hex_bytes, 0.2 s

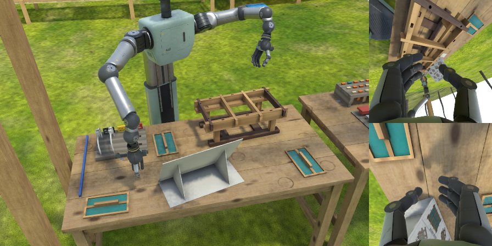R -307 1144 1173, -1 100 0, -12 0 99, 34, tips 0 -27 145, 23 25 146, 0 25 146, -23 25 146. L 419 872 1781, -24 82 -52, 60 -29 -74, 34, tips 0 27 145, 23 -25 146, 0 -25 147, -23 -25 147. Base. Camera 1251, -3 59 81, 100 6 0

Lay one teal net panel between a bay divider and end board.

7F280A7F4805807800BBC8008008008008008008008008008008008008177FE7FA800800800BAB80080080080080080080080080080080080081B6A8801
